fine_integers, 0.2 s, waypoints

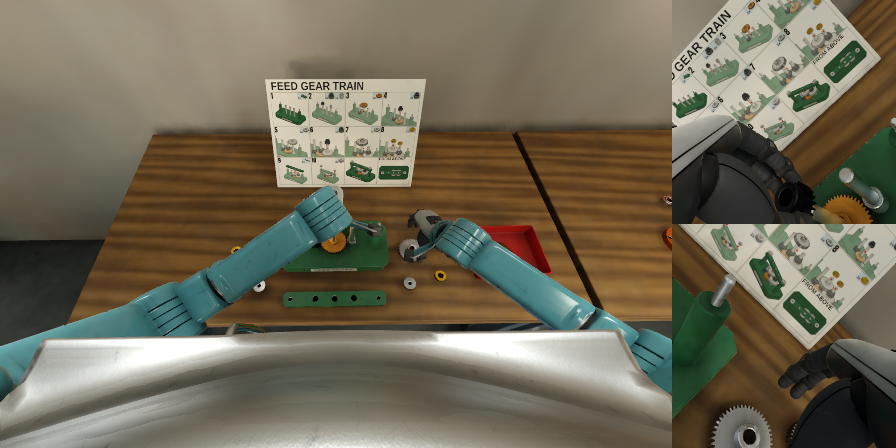R 397 -212 68, -1 0 -100, 100 -1 -1, 83, tips 15 -2 124, 24 96 126, 6 95 125. L 413 1 147, 0 1 -100, -100 0 0, 21, tips 15 -27 124, 24 -63 125, 6 -63 126. Base. Camera 86 -1 697, 50 -1 -87, -1 -100 0
39749,-21227,6753,-22243,-22114,91,8289,1485,-236,12434,2373,9563,12569,605,9544,12493,41251,62,14661,-22206,22192,82,2134,1534,-2660,12439,2390,-6317,12544,602,-6271,12595,0,0,0

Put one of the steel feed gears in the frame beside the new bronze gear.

39749,-21227,4353,-22071,-22254,62,8361,1469,-225,12435,2371,9581,12566,602,9561,12494,41217,67,14778,-22285,22079,-20,686,1714,-4354,11949,2179,-5112,12140,596,-5789,12414,20,-49,2
